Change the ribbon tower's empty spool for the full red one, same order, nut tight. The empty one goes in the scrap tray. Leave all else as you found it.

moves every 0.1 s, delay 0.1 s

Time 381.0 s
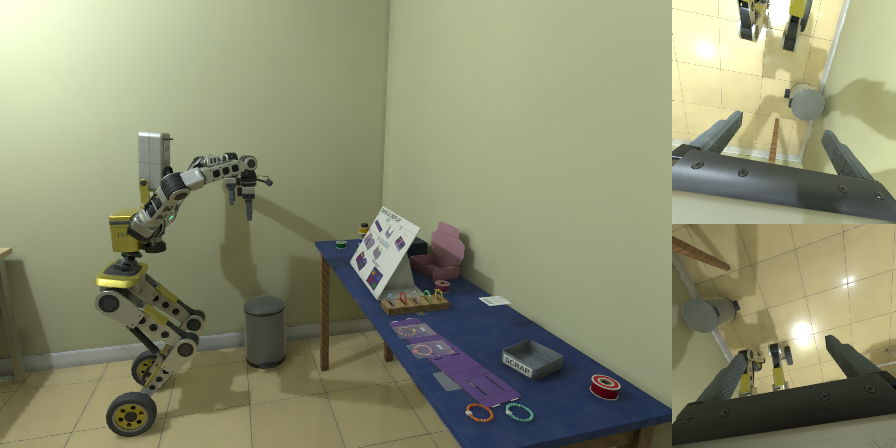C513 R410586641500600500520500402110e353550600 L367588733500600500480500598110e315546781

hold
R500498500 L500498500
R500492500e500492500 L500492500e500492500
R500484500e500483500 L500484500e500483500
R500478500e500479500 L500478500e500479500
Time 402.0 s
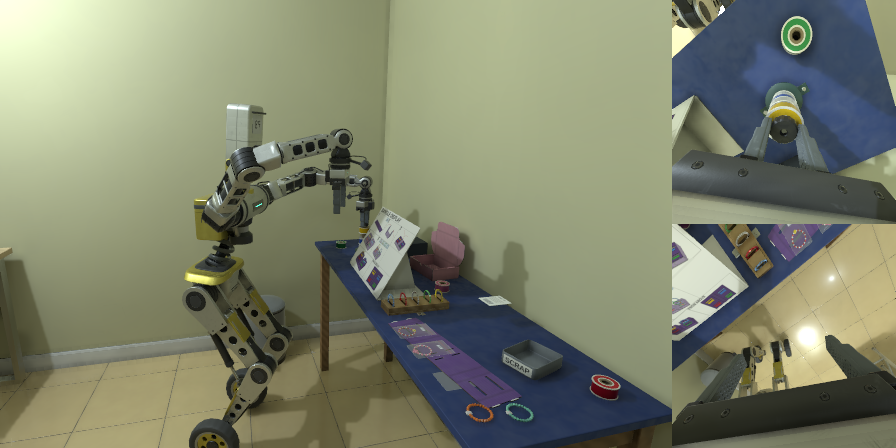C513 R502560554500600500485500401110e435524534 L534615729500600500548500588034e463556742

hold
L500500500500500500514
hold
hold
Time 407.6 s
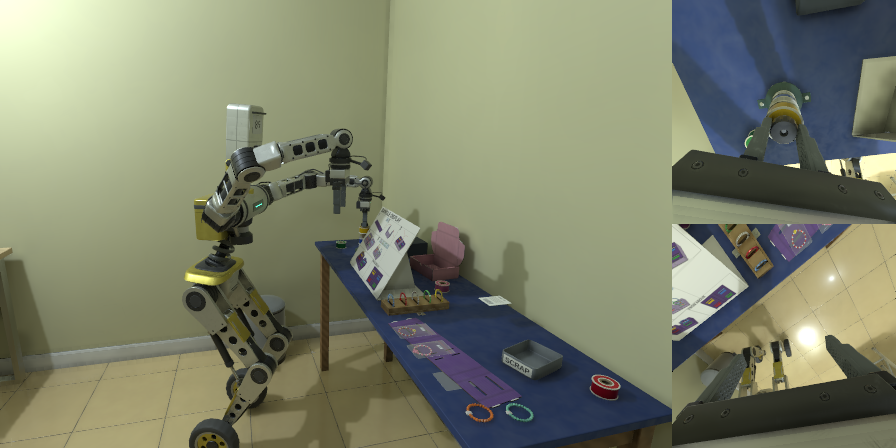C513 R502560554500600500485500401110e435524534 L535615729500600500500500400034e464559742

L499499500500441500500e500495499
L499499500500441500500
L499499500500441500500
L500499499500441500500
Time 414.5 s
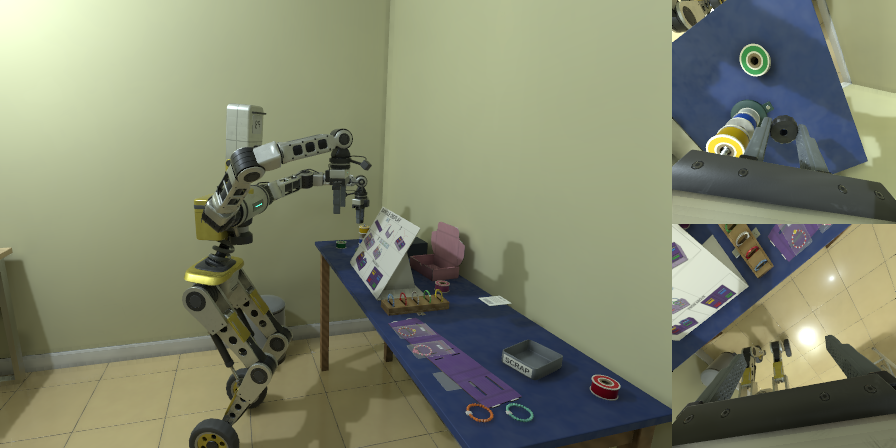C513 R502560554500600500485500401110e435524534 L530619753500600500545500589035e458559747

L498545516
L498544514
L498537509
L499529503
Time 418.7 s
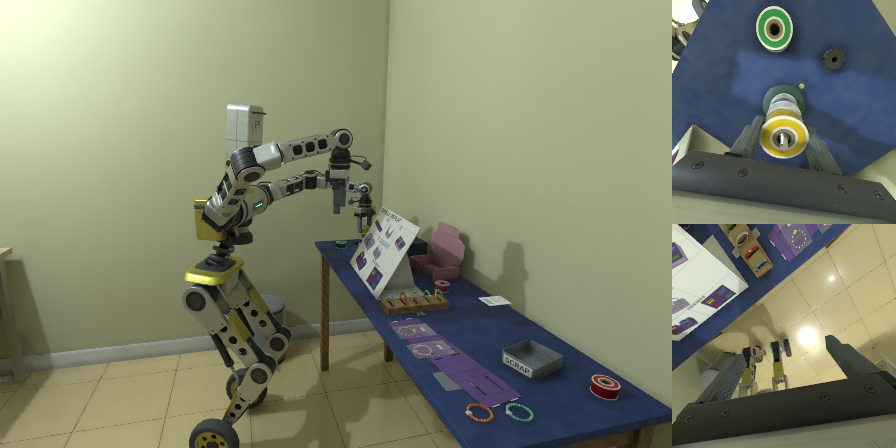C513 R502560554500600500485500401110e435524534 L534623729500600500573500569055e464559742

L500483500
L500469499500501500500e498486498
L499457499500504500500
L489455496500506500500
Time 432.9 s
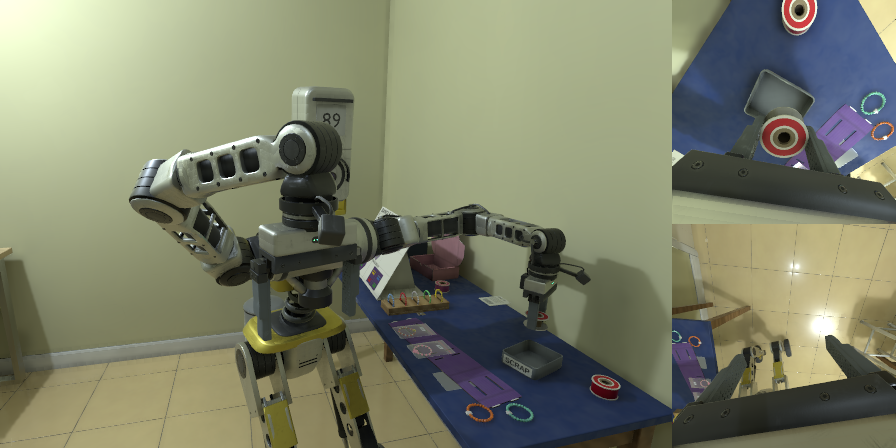C513 R491560364500600500416500446110e432524401 L627619478500600500427500431054e604567547

L501504501500505500500
hold
hold
L500509500
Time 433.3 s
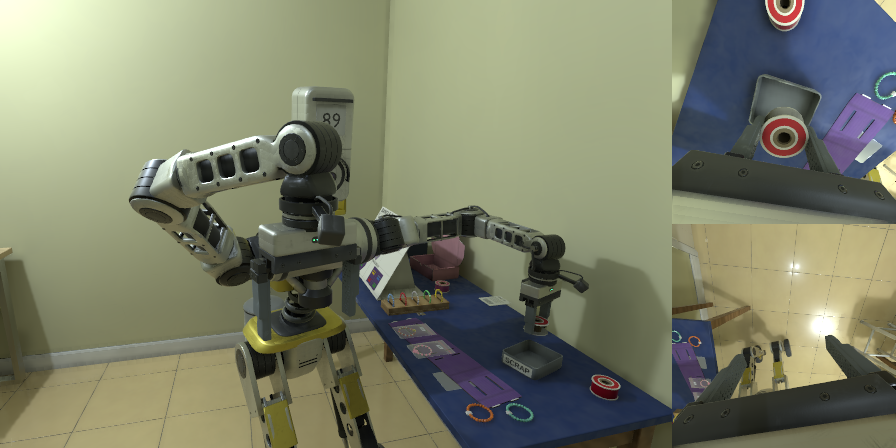C513 R491560364500600500416500446110e432524401 L628622480500600500418500443054e603568548

L501520499499500500500
L501531499
L501538499498500499500
L500536499
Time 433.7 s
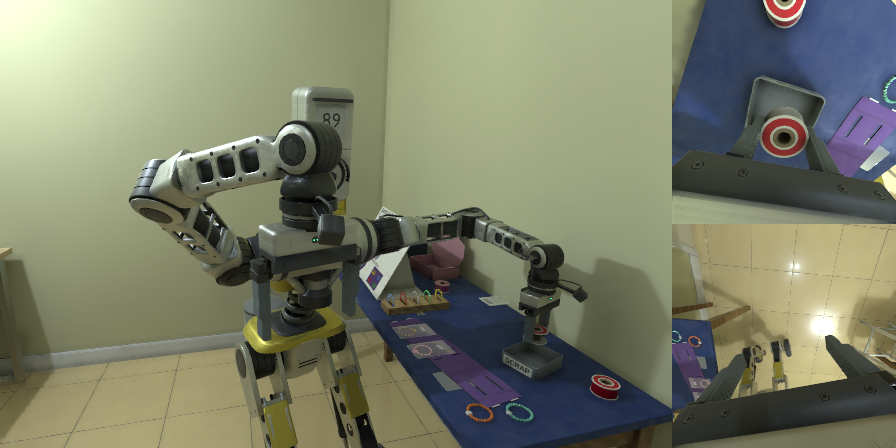C513 R491560364500600500416500446110e432524401 L628630480500600499418499443054e603569547

L500529499499500500500
L501520499
L500514500
L500507500
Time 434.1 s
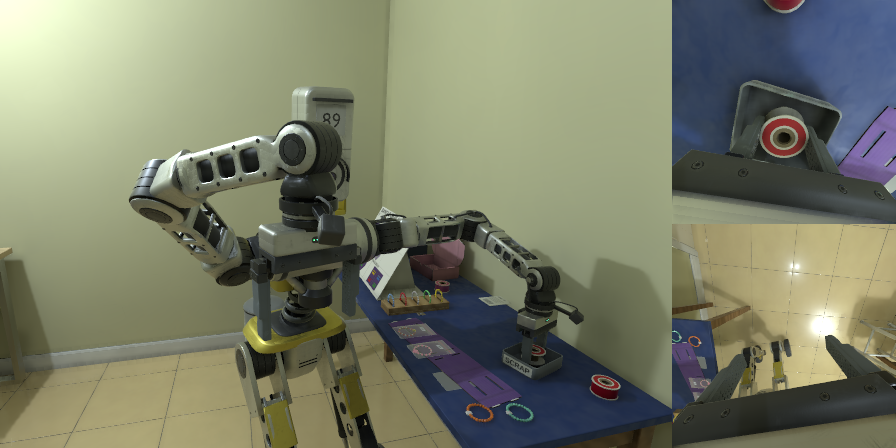C513 R491560364500600500416500446110e432524401 L629644479500600498418499443054e604570546

L500502500
hold
hold
L500500500500500500514
hold
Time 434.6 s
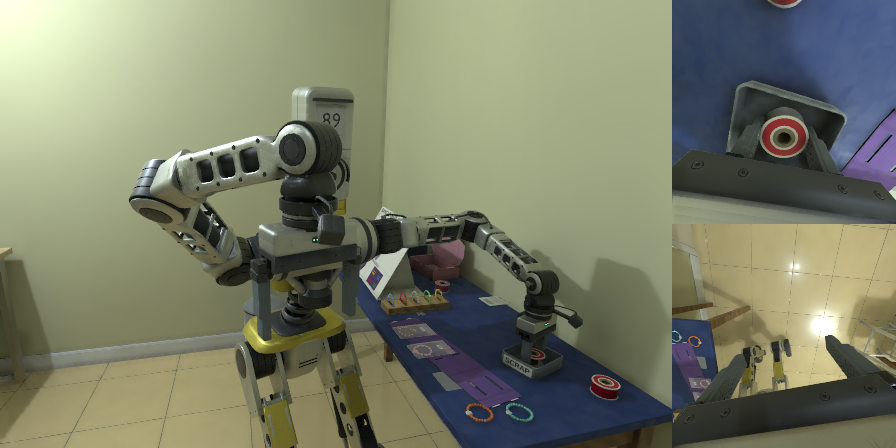C513 R491560364500600500416500446110e432524401 L629646479500600497418499443054e604570545

hold
hold
L500494500
L500484500
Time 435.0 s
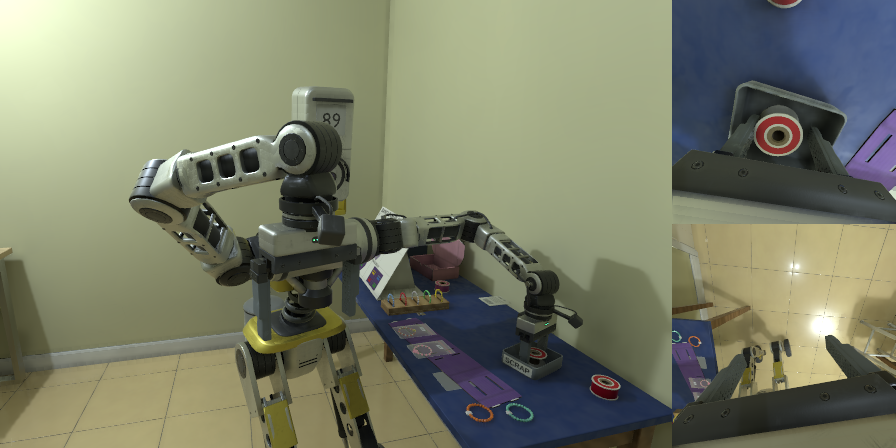C513 R491560364500600500416500446110e432524401 L629646479500600497418499443068e604570545

L500471500
L500459499
L507461493501500500500
L520474481
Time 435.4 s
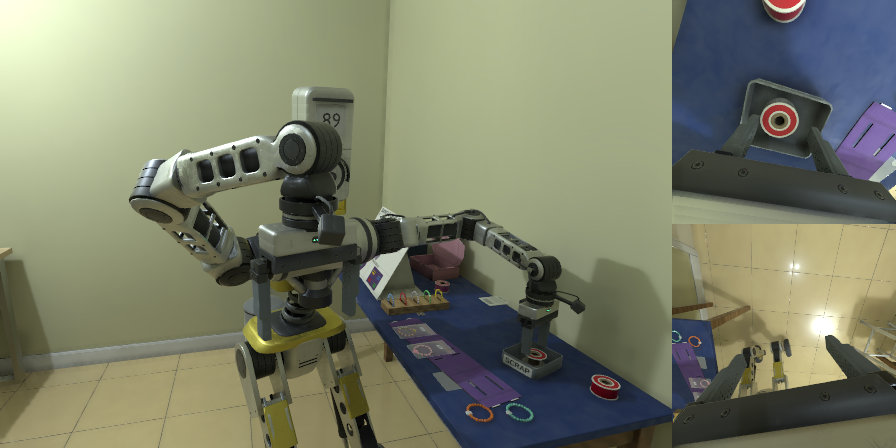C513 R491560364500600500416500446110e432524401 L629634479500600497418499443068e603570548

L530488470
L535500465502500500500e510487449
L536505464e507491445
L537507464e503497443
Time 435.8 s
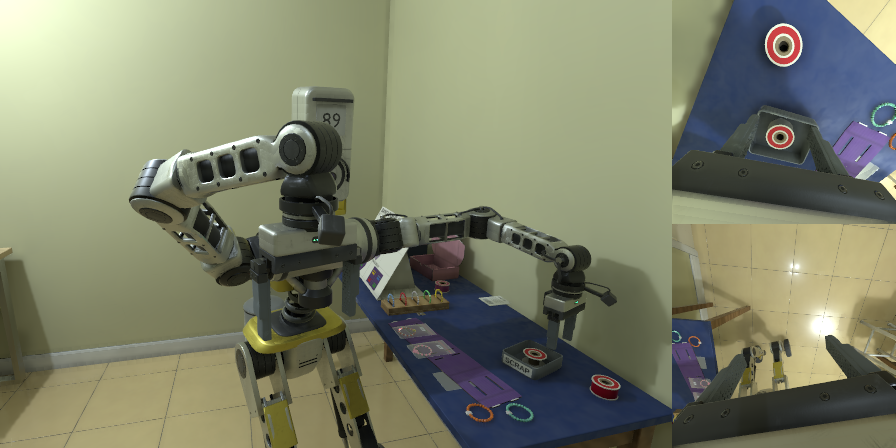C513 R491560364500600500416500446110e432524401 L641627468500600499418499442068e608565532

L533507468
L526505475500500499500
L516503484
L507502493
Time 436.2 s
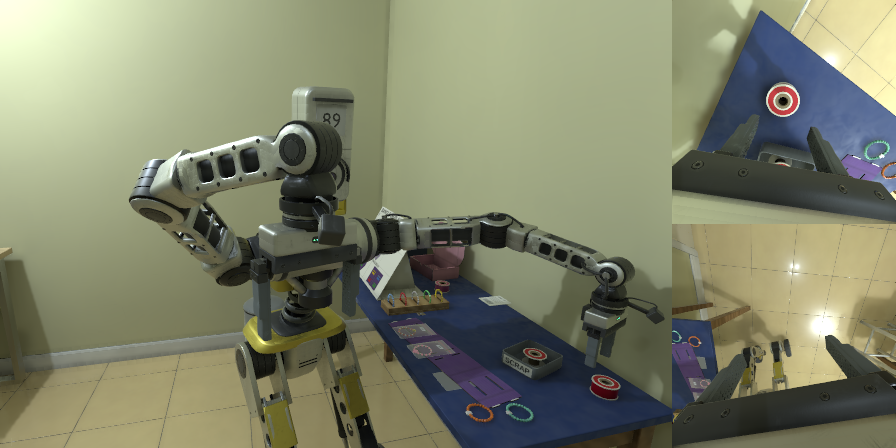C513 R491560364500600500416500446110e432524401 L655629455500600500418500442068e608565509

hold
hold
L501500500
hold
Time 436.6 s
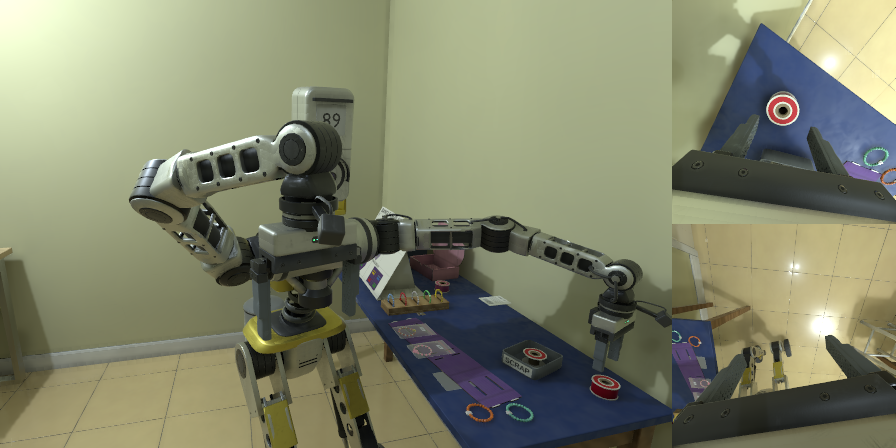C513 R491560364500600500416500446110e432524401 L657630453500600500418500442068e608566506

hold
L501509500
L501519499
L502529498
L503534498
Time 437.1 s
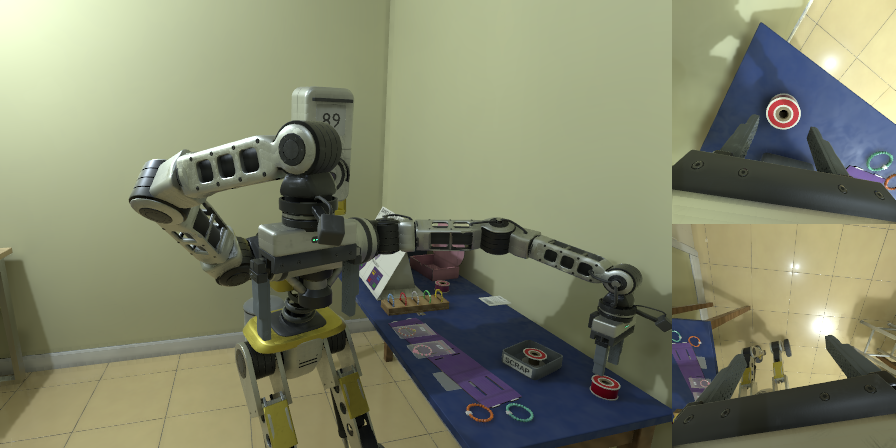C513 R491560364500600500416500446110e432524401 L657634453500600500418500442068e608568505

L503531499
L502522499
L501511499500500500500
L500503500
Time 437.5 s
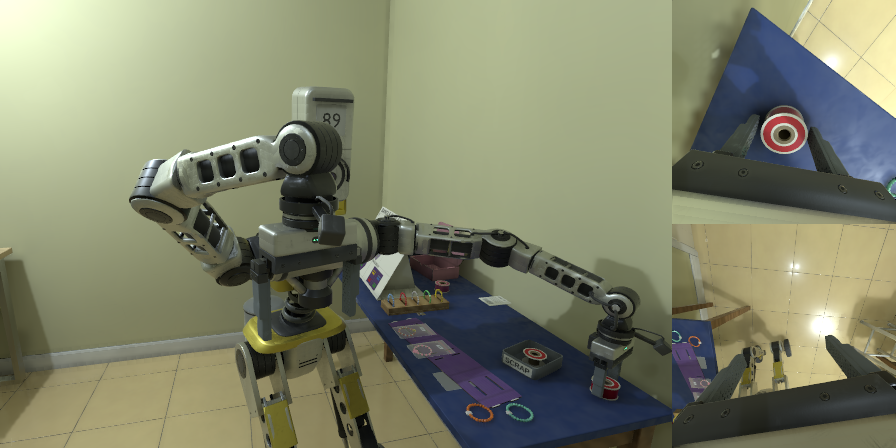C513 R491560364500600500416500446110e433524401 L658646452500600500418500442068e607575500

hold
hold
L500500500500500500483
hold
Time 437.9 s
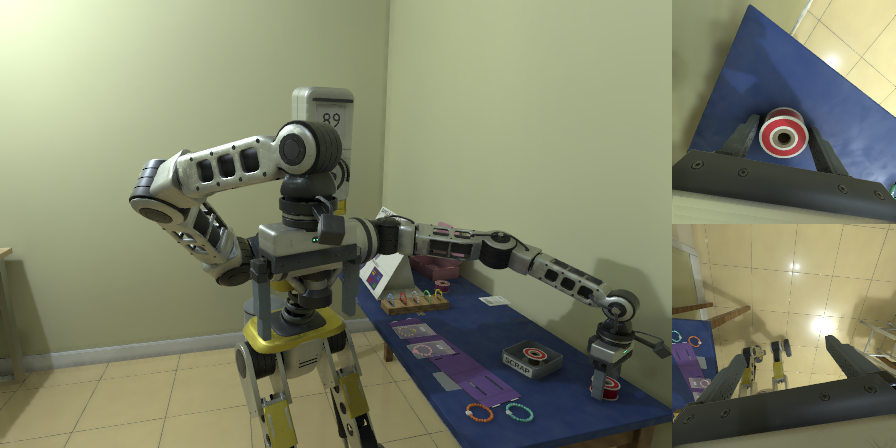C513 R491560364500600500416500446110e432524401 L658647452500600500418500442068e607575500

hold
hold
L500499500
L500491500
L499481500
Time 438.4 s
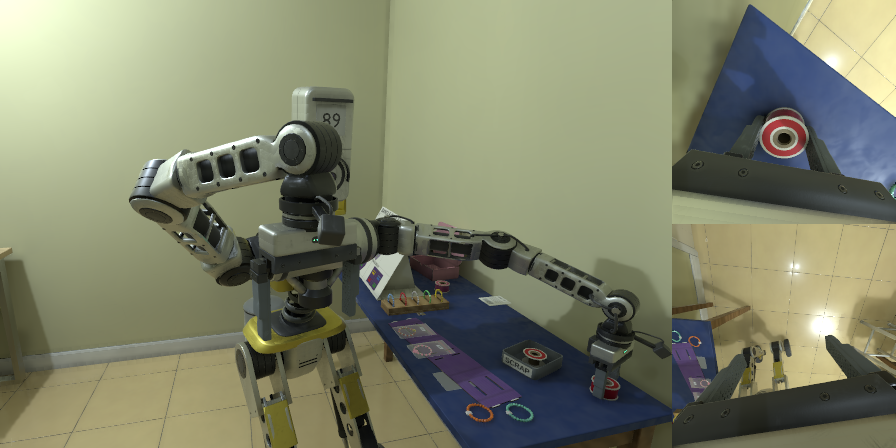C513 R491560364500600500416500446110e432524401 L658647452500600500418500442055e607575500

L494469500
L487461499
L477460499
L469463499
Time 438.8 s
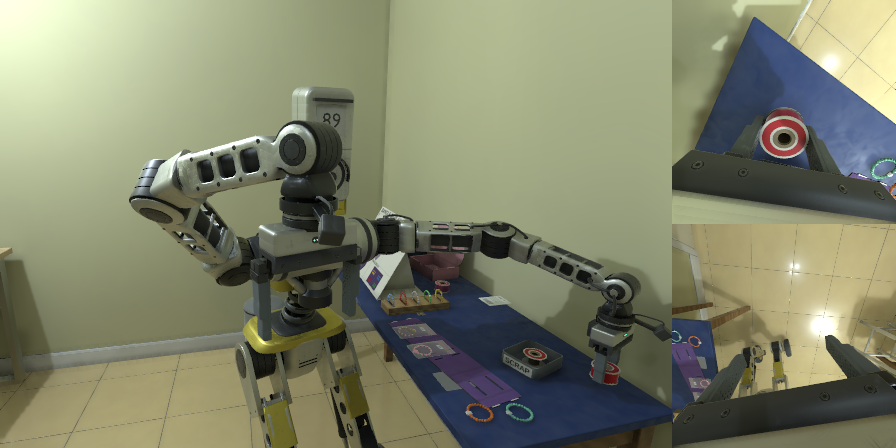C513 R491560364500600500416500446110e433524401 L655635452501600500418500442055e608568505

L465465499e500479523
L464465499
L464465499
L464465499
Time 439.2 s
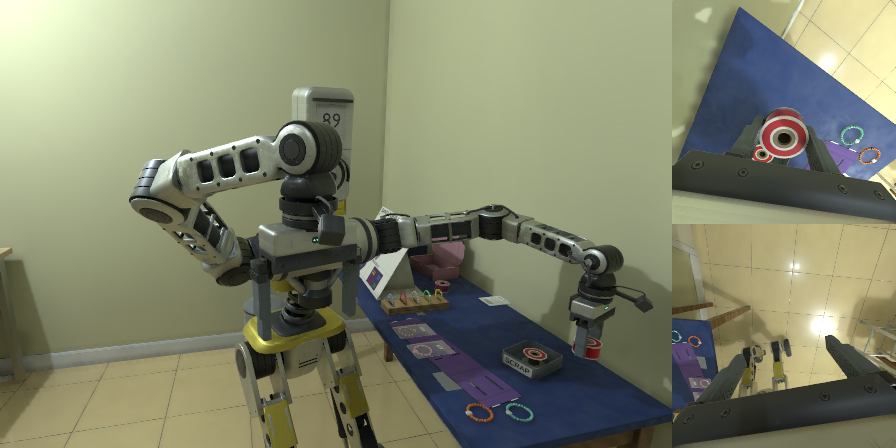C513 R491560364500600500416500446110e433524401 L641619451501600500418501442055e608559515

L464464498
L464464498
L464465498
L464465498
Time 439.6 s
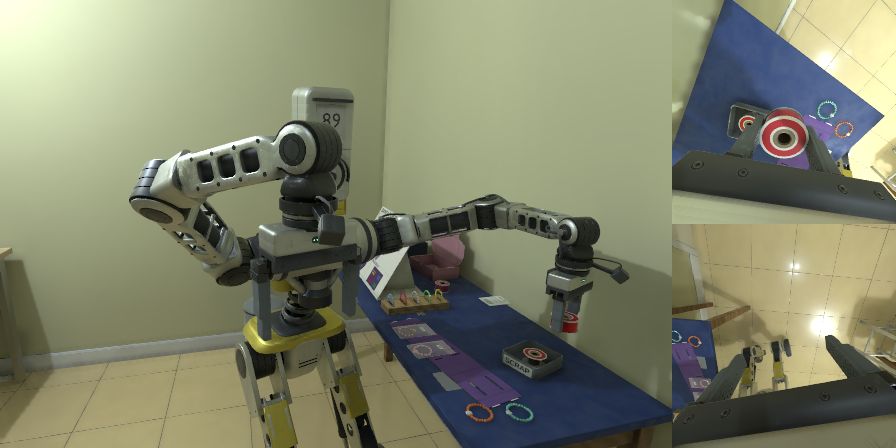C513 R491560364500600500416500446110e433524401 L625603450501600500418501442055e607554520

L464465498
L464465498e494482497
L464465498e493480495
L465466499
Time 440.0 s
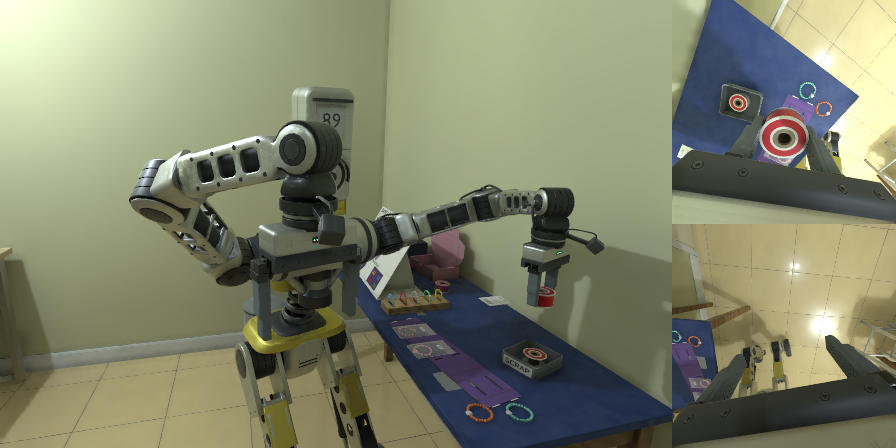C513 R491560364500600500416500446110e433524401 L609587449500600500418500443055e605547519

L470471499
L477477499
L487487499
hold
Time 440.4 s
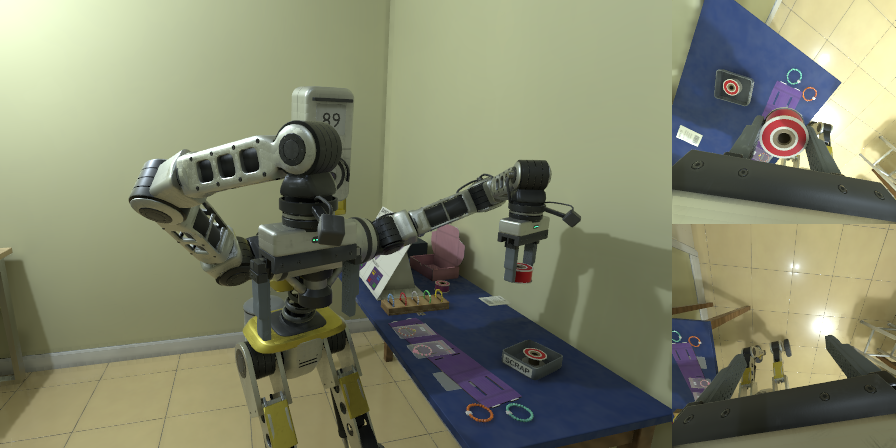C513 R491560364500600500416500446110e432524401 L596574448500600500418500442055e602540517

hold
hold
B499500500
B494500498
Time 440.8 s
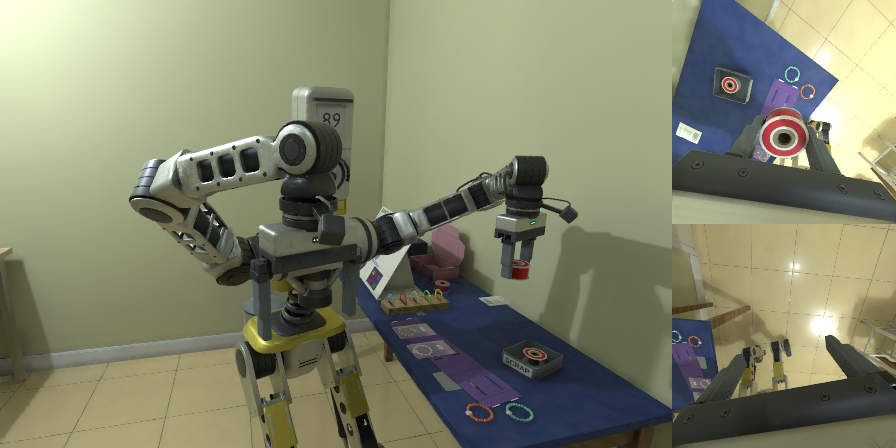C513 R491560364500600500416500446110e432524401 L595573448500600500418500443055e602540516

B486500496
B476500493
B467500491
B458501488
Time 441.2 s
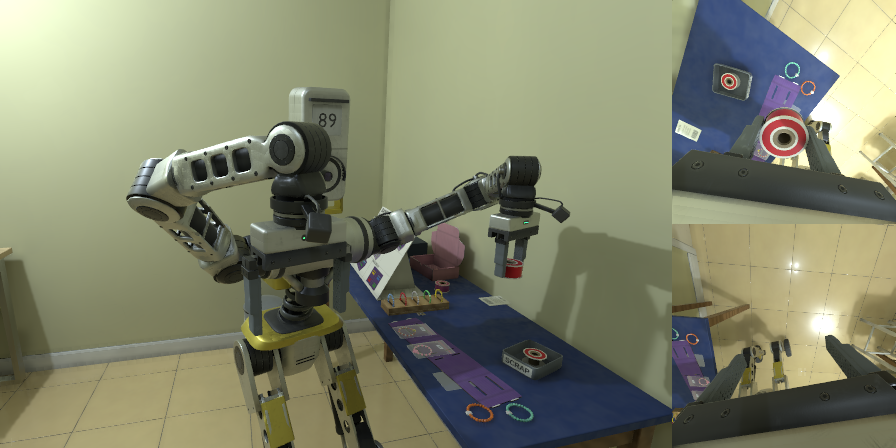C513 R487561369500600500415500447110e428524407 L591574451500600500417500444055e599540519

B450501486
B444501484
B440501483
B436501482
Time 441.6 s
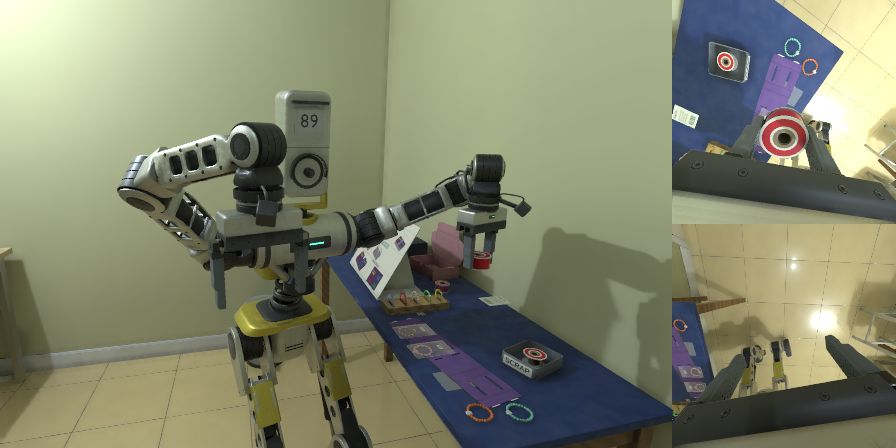C513 R470560387500600500413500450110e413524427 L578573465500600500415500447055e589540533

B434501482
B433501481
B434501481
B436501482
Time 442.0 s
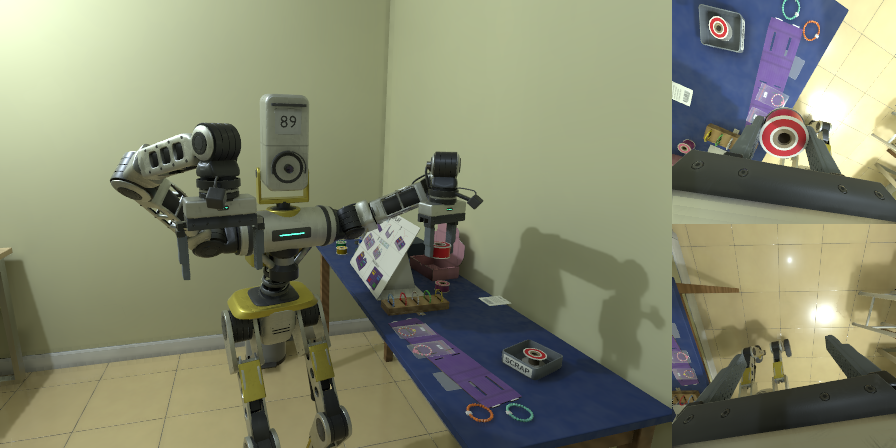C513 R448560413500600500411500455110e394524456 L561573484500600500412500452055e575540551

B440501483
B445501485
B452501487
B459500488
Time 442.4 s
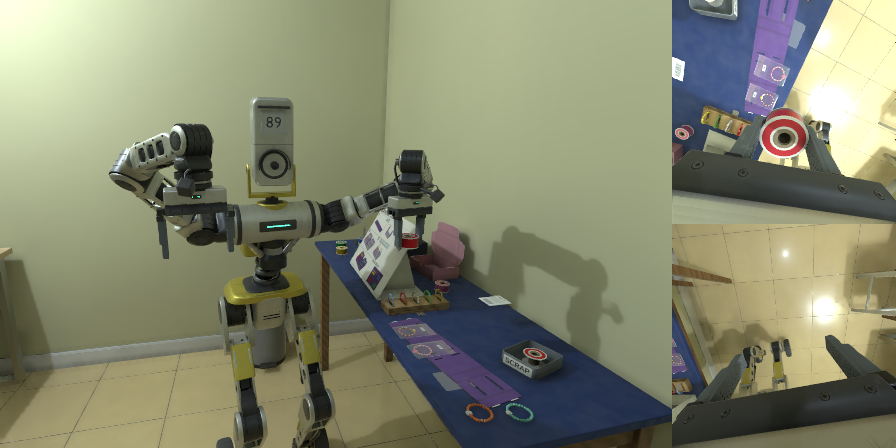C513 R430560438500600500408500460110e378524484 L546573503500600500410500457055e564540569

B467500490
B477500493
B487500496
B494500500
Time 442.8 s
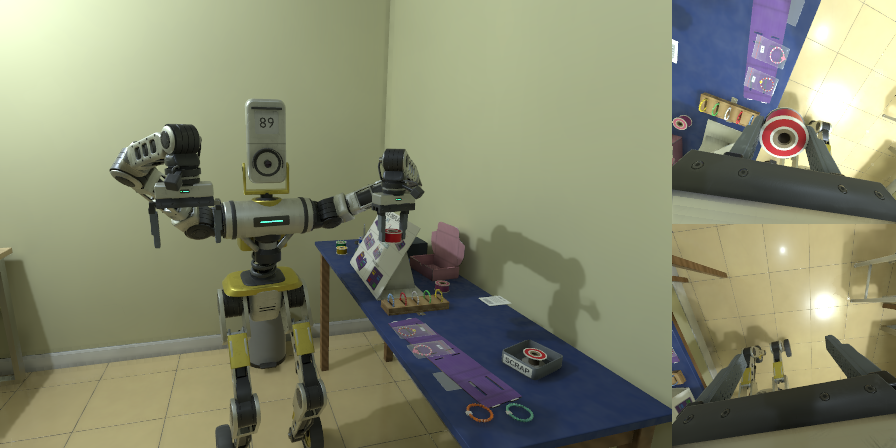C513 R420560452500600500407500463110e369524500 L538573514500600500409500459055e558540580

B495500507
B490500517
B482500528
R501499502 L500499502 B475499538
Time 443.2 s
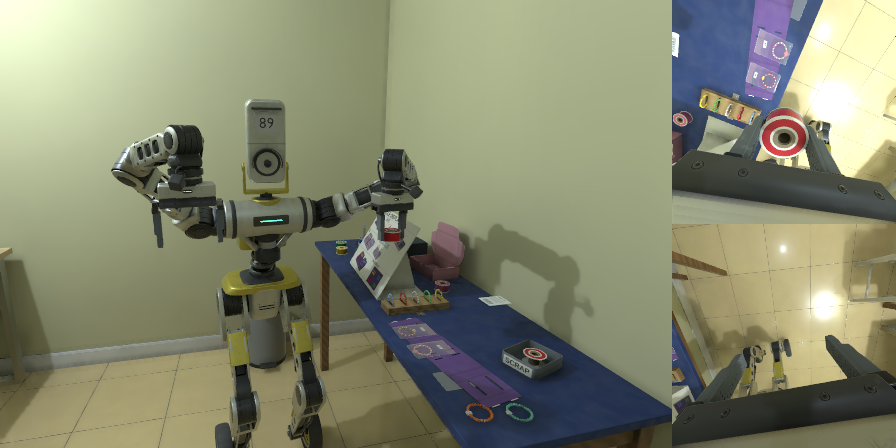C513 R422561454500600500408500461110e370524501 L538574519500600501410500457055e557540585

R501499501 L500499502 B469498547
B464498555
L500500501 B460498562
R501499501 L501500502 B456498568
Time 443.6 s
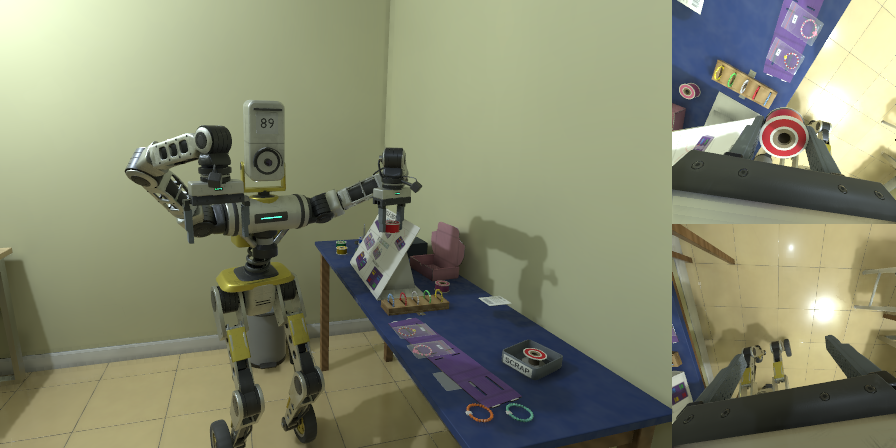C513 R435561465500600500414500448110e377524504 L541573546500600500416500445055e550540614

B453497573
B452496576
B451496578
B450496578
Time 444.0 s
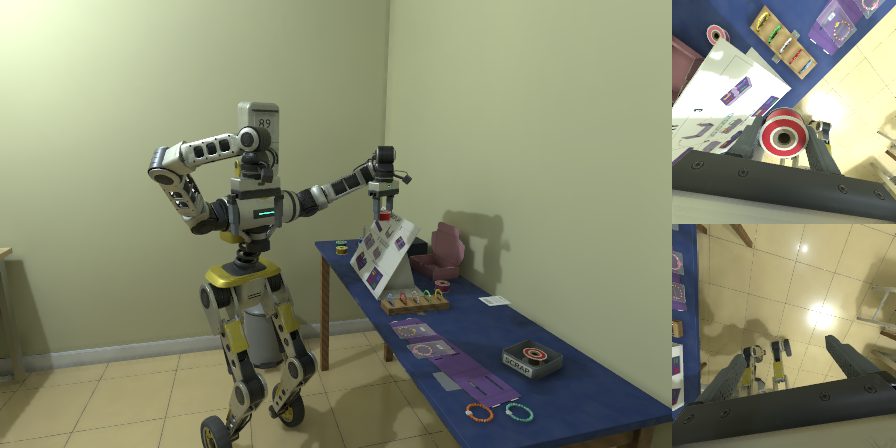C513 R453560487500600500428500431110e388524512 L538573589500600500431500428055e532540657

B451497577
B453497574
B456497570
B459497564
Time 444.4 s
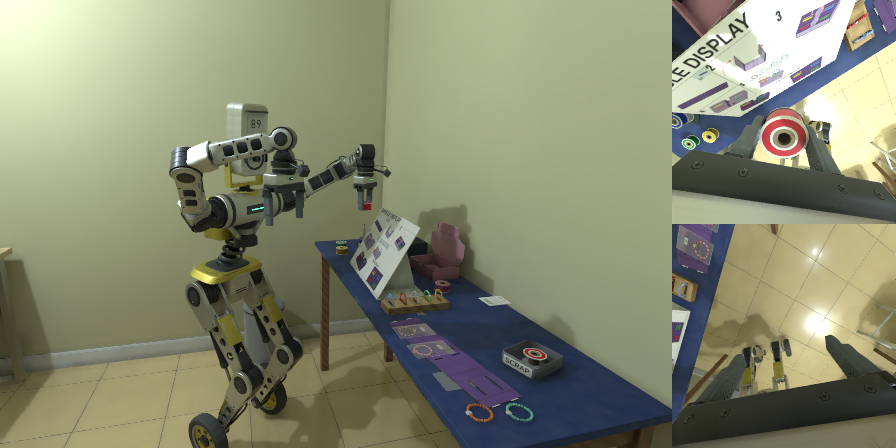C513 R465560513500600500446500416110e397524522 L525573632500600500449500414055e502540697

B463498557
L500500499 B468499550
R500501499 B474499541
R500501499 B480499531
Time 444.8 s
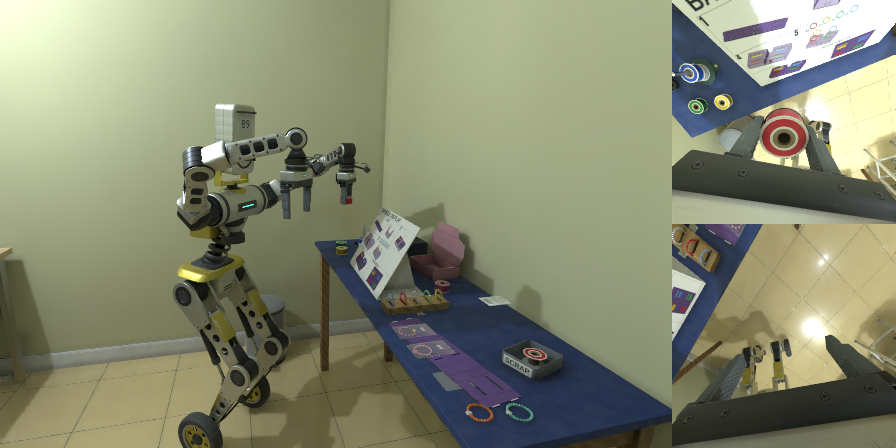C513 R471560534500600500462500407110e401524531 L507573662500600500466500406055e474540722

L500500498 B487500521
R500500499 B494500511
R500500499
L501500499
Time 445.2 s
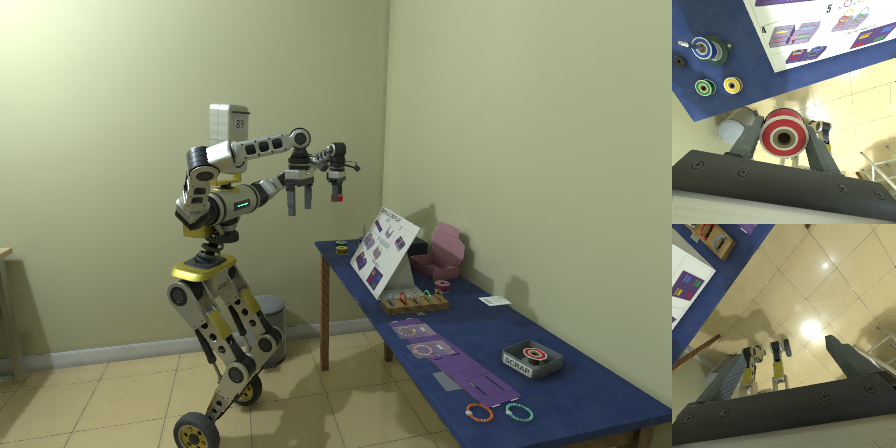C513 R472560542500600500469500405110e403524534 L499573672500600500472500404055e462540730

hold
L500500500
hold
hold
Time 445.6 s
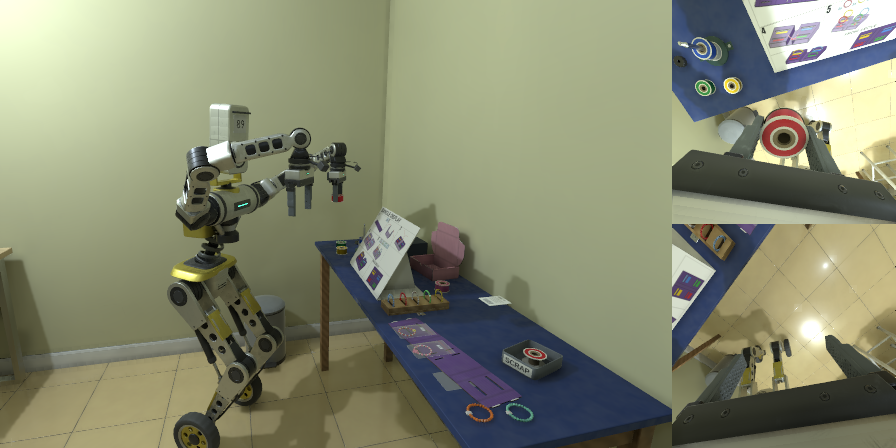C513 R472560542500600500469500405110e402524534 L500573672500600500472500404055e462540729

L507506511
L515513523
L521519533
L524522538
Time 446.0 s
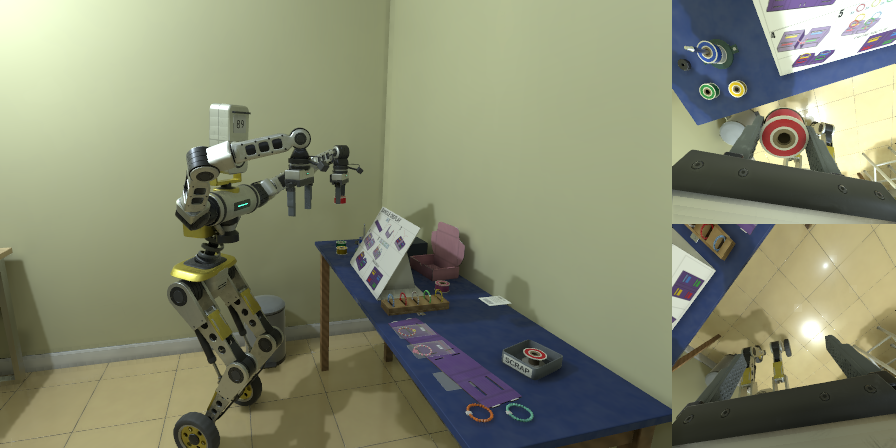C513 R472560542500600500469500405110e402524534 L504577679500600500472500404055e462543732

L526523540
L527523540
L526523540
L526523541e496509508
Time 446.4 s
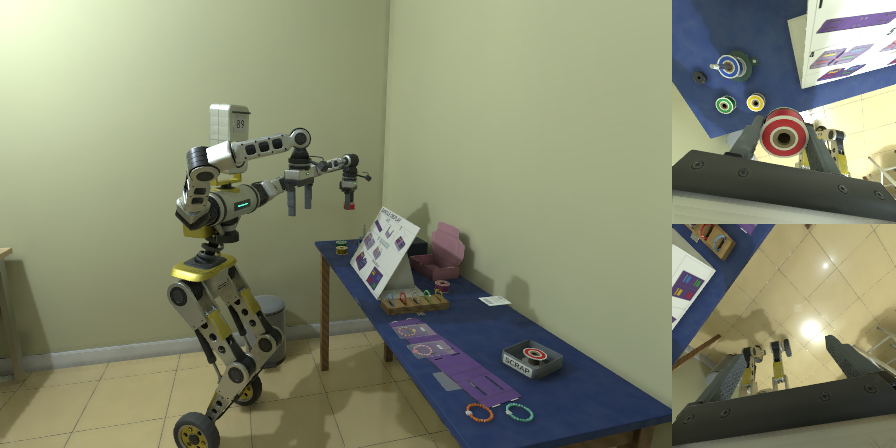C513 R472560542500600500469500405110e402524534 L515587697499600500472500404055e460550738

L526523541
L526522540
L526523540
L526522539
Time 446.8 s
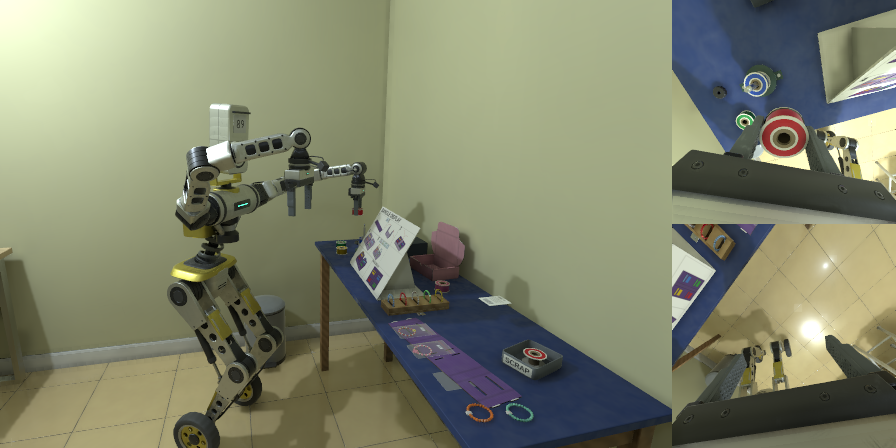C513 R472560542500600500469500405110e402524534 L526598715499600500472500404055e459554741

L523519534
L518515526
L510508513
L503502503
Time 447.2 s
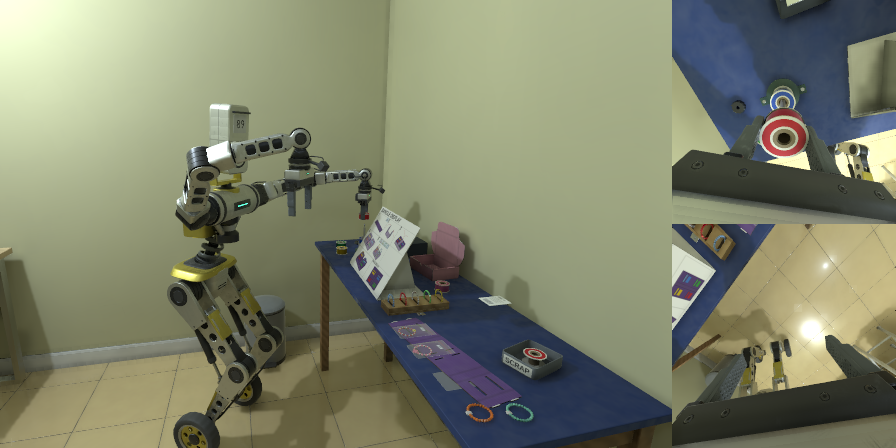C513 R472560542500600500469500405110e402524534 L534606729500600500473500404055e463558738

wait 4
L500499499
hold
hold
hold
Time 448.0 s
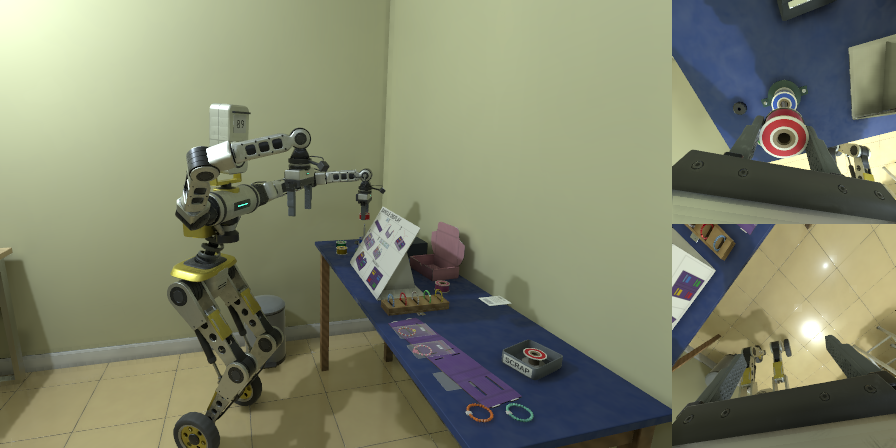C513 R472560542500600500469500405110e402524534 L534605729500600500473500404055e463558738

L501508499
L501516499
L500520500
L500520500
